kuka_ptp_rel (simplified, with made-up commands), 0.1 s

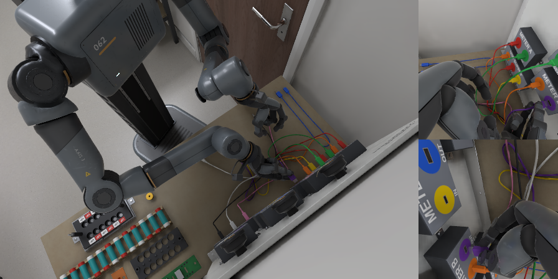R joints 40 34 -66 99 6 -55 -119, 650 -7 149, 93 36 -7, -5 -8 -100, 2, tips 16 37 123, 24 56 125, 6 55 124, -14 43 56. L joints 21 14 -39 119 -5 -106 132, 543 49 222, 46 -51 -73, -33 -86 39, 13, tips 17 -26 108, 26 -66 109, 6 -44 75, -13 -40 66. Torso joints 739. Base. Camera 587 -229 911, -25 23 -94, 82 56 -8

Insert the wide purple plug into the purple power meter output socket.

R: PTP_REL {A1 0.33, A2 -0.06, A3 0.07, A4 -0.68, A5 0.42, A6 0.49, A7 -0.23}
R: GRIP(0.0)
L: GRIP(12.9)
